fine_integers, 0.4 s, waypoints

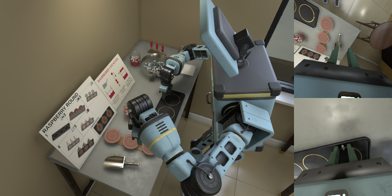R 347 -211 883, 0 0 -100, -24 -97 0, 26. L 415 332 1183, 0 0 -100, -1 100 0, 27. Base. Camera 324 819 1970, 9 -67 -74, -99 -15 1
34673,-21134,88332,31137,-3822,-31,2631,41522,33195,118263,-117,31404,-74,2735,0,0,0

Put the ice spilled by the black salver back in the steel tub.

34674,-21129,87316,31147,-3797,-48,2631,41523,33195,118264,-118,31404,-74,2735,0,-1,0
